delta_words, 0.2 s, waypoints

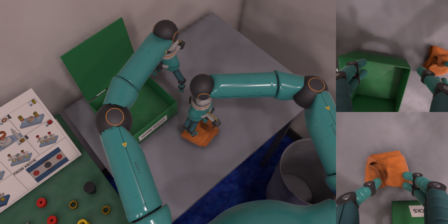R 49 969 494, -1 100 0, -73 -1 -68, 41, tips 0 -30 145, 12 28 146, -12 28 147. L -52 895 639, -2 100 2, 74 3 -67, 100, tips 0 59 146, 12 -58 147, -12 -58 147. Base. Camera 1042, -5 87 49, 100 6 0

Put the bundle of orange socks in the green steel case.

R left 1 near 1 close 1t500499500i500500500m500500500 L right 0 open 1t500501500i500501500m500500500
